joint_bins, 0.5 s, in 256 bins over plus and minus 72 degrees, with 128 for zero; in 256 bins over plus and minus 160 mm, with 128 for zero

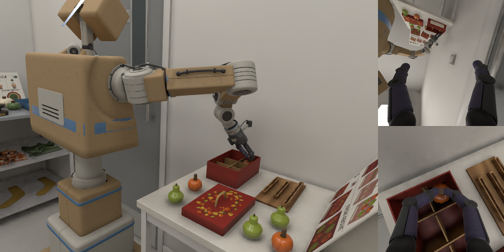R joints 107 52 -123 108 -62 -33 -103, 484 -432 72, 51 -28 -81, -44 -90 3, 7, tips 0 -12 146, 0 12 146. L joints 32 82 5 118 -55 49 7, 333 264 366, 23 -91 -35, 91 32 -26, 126, tips 0 75 146, 0 -74 147. Torso joints 498. Base. Camera -451 -858 450, 75 61 -25, 64 -77 5

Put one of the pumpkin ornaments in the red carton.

126 128 127 127 130 127 127 19 128 119 130 128 140 132 128 128 128 128 128 128 128 255 128 128 128 128 128 128 128 128 128 128
